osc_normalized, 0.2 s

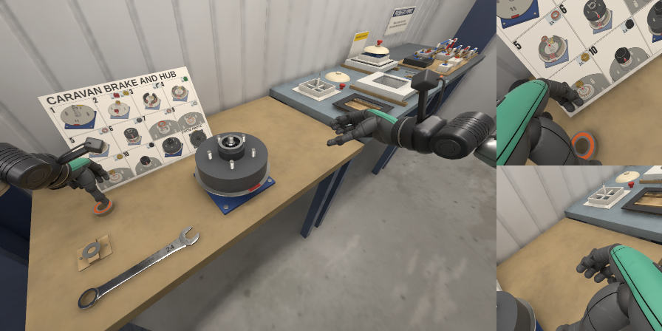R 560 -220 209, 31 75 -58, 92 -39 -1, 75, tips 15 2 125, 21 91 125, 4 92 126, -12 92 122, -28 93 108. L 482 391 82, 7 -11 -99, -85 -52 0, 75, tips 15 -2 124, 24 -92 125, 6 -92 125, -10 -40 66, -21 -39 60. Base. Head 0 36. Camera 149 0 485, 72 0 -69, 0 -100 0

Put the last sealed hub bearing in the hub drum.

[0.000, 0.000, 0.000, 0.000, 0.000, 0.000, -0.55, 0.000, 0.000, 0.000, 0.000, 0.000, 0.000, 0.000, 0.000, 0.000, 0.000, 0.000, 0.000, 0.000, 0.000, 0.000, -0.042, 0.119, -0.066, 0.117, 0.062, -0.080, -0.56, 0.000, 0.000, 0.000, 0.000, 0.000, 0.000, 0.000, 0.000, 0.000, 0.000, 0.000, 0.000, 0.000, 0.000, 0.000, 0.000, 0.000, 0.000, 0.000, 0.000]
